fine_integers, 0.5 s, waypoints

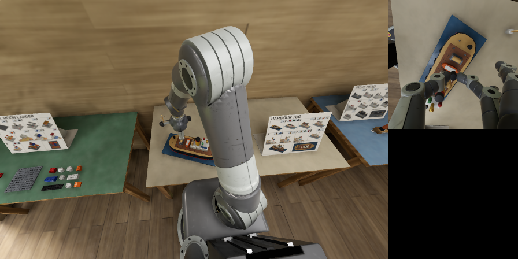R 485 177 218, 6 0 -100, 99 10 6, 11, tips 0 -18 176, 30 94 176, 0 17 177, -30 95 176. Base. Camera 11 148 926, 57 -7 -82, -12 -99 0
48486,17709,21750,20721,22972,638,1083,0,-1763,17557,3034,9435,17626,0,1650,17728,-3034,9485,17622,0,0,0

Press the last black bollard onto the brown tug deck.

50444,24558,12629,20183,23474,777,0,0,-438,17012,3034,9398,17642,0,-481,16795,-3034,9493,17616,-9,0,2
